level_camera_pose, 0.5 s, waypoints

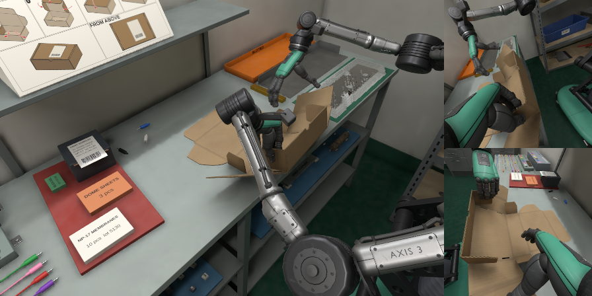R 218 533 821, 36 86 -36, -92 26 -30, 96, tips 15 -26 115, 21 119 116, 4 120 117, -12 120 113, -28 115 94. L 115 540 567, 18 98 -13, -49 -3 -87, 3, tips 15 -36 125, 21 -55 125, 4 -52 126, -13 -52 122, -28 -54 110. Base. Camera 1470, -2 67 74, 100 3 0
R554633455536586464408526470096t500500500i500500500m500500500r500500500l500500500 L529635392518598487451497413003t500500500i500500500m500500500r500500500l500500500 B500500500

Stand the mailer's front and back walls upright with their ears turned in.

Ri500499500m500499500l499501498 L532642389504600497444500417000t503467484i499516493m501509495r501504498l500504500
